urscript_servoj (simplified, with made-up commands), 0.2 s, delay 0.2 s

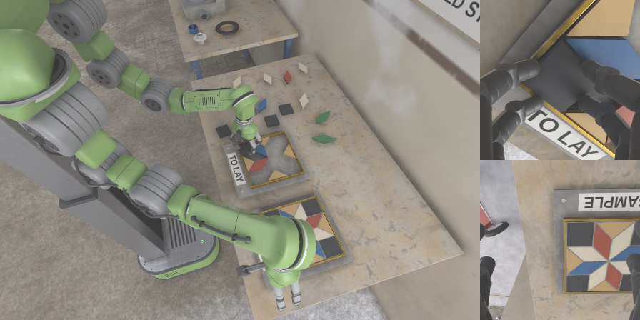R joints 45 -6 83 35 121 147 -14, 401 -517 192, 0 0 -100, 0 100 0, 126, tips 18 -74 147, 18 74 147, -18 74 147, -18 -74 147. L joints -30 1 40 62 133 130 -65, 469 -26 44, 0 1 -100, 68 -74 -1, 35, tips 19 25 146, 18 -26 146, -18 -23 146, -18 26 147. Torso joints 796. Base. Camera 323 -617 867, 11 54 -83, 96 -28 -6
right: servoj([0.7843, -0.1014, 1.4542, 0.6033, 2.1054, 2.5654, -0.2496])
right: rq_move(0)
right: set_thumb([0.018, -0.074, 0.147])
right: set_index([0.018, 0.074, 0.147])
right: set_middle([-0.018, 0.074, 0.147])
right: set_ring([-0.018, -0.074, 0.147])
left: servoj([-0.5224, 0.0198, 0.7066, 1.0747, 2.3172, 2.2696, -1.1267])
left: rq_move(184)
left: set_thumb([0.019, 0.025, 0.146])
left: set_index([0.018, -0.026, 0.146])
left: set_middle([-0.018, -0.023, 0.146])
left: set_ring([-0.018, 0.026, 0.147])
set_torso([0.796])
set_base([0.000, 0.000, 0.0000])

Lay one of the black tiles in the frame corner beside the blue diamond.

left: servoj([-0.5213, 0.0190, 0.7068, 1.0762, 2.3177, 2.2686, -1.1267])
left: rq_move(165)
left: set_thumb([0.018, 0.030, 0.146])
left: set_index([0.018, -0.030, 0.146])
left: set_middle([-0.018, -0.030, 0.146])
left: set_ring([-0.018, 0.031, 0.147])
set_base([0.000, 0.000, -0.0001])
